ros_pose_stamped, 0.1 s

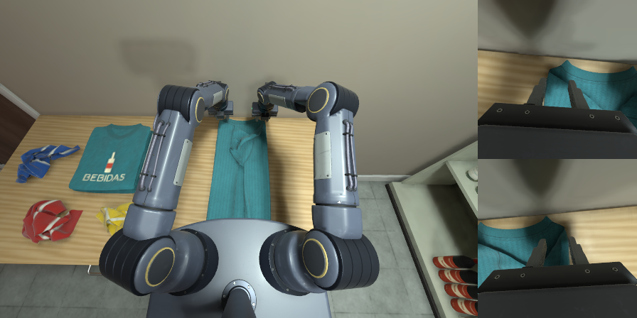R 683 -115 858, 27 -1 -96, -2 -100 0, 40. L 693 80 857, 27 0 -96, -1 -100 0, 40. Base. Head 0 60. Camera 41 0 1590, 49 0 -87, 0 -100 0
right_pose: {position: {x: 0.6829, y: -0.1149, z: 0.8577}, orientation: {x: 0.990, y: -0.009, z: 0.137, w: 0.002}}
right_gripper: {position: 0.0404}
left_pose: {position: {x: 0.6927, y: 0.0801, z: 0.8567}, orientation: {x: -0.990, y: 0.007, z: -0.138, w: 0.001}}
left_gripper: {position: 0.0397}
base: {forward: 0.0000, left: 0.0000, turn_left: 0.000}
head: {pan: 0.000, tilt: 1.052}

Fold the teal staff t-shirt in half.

right_pose: {position: {x: 0.6978, y: -0.1150, z: 0.8518}, orientation: {x: 0.989, y: -0.012, z: 0.150, w: 0.002}}
left_pose: {position: {x: 0.7017, y: 0.0782, z: 0.8516}, orientation: {x: -0.989, y: 0.011, z: -0.148, w: 0.001}}
